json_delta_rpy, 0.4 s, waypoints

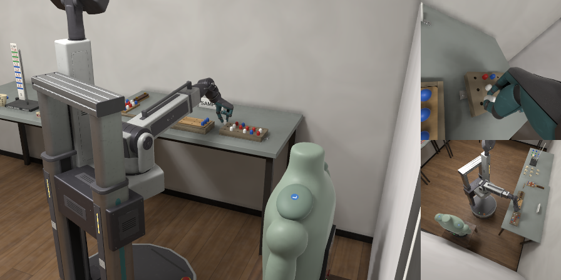R 686 57 858, 0 0 -100, 91 -42 0, 0, tips 15 37 122, 16 62 122, 7 31 71, -8 28 65, -17 31 56. Base. Camera -931 -1347 1673, 67 62 -40, 69 -73 2

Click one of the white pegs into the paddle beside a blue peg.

{"arm": {"position": {"x": -7.7, "y": 85.6, "z": 17.3}, "rotation": {"roll": -0.1, "pitch": 0.2, "yaw": -0.1}, "thumb": {"thumb_x": 2.0, "thumb_y": 16.0, "thumb_z": -6.0}, "index": {"index_x": 1.6, "index_y": -15.9, "index_z": -4.0}, "middle": {"middle_x": 0.0, "middle_y": 1.0, "middle_z": -2.0}, "ring": {"ring_x": 0.0, "ring_y": 1.0, "ring_z": -3.0}, "little": {"little_x": 0.5, "little_y": 0.0, "little_z": 1.0}}, "base": {"forward": 0.1, "left": 0.0, "turn_left": 0.0}}
